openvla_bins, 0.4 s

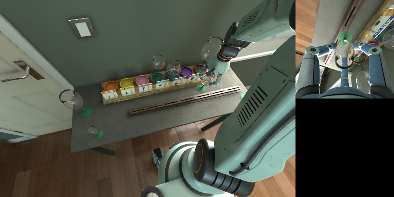R 327 -106 643, 1 47 88, -23 -86 46, 43, tips 0 -30 146, 26 15 146, -25 15 146. Base. Head -14 62. Camera 717, 0 -47 -88

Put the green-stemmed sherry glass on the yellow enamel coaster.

55 131 112 128 128 128 51 128 128 128 128 128 128 128 128 128 128 128 128 128 128
